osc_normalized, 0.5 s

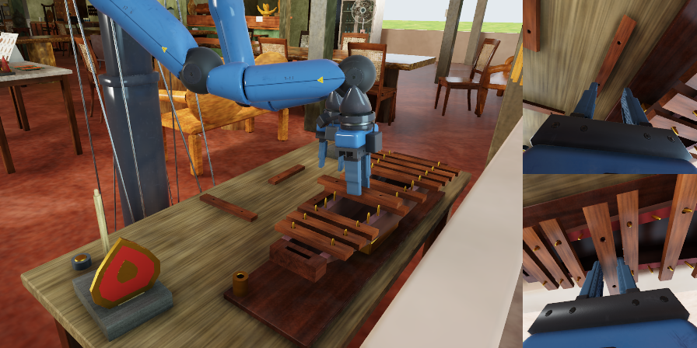R 666 4 172, 15 -1 -99, 2 100 0, 27. L 489 217 109, 2 -10 -99, 97 23 0, 44. Base. Camera 953 -673 503, -58 71 -40, 78 63 1

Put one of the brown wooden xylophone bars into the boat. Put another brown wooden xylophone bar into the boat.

[0.003, 0.002, -0.023, 0.000, 0.000, 0.000, 1.00, -0.071, 0.056, -0.307, 0.147, 0.021, -0.375, 0.06, 0.000, 0.000, 0.000]
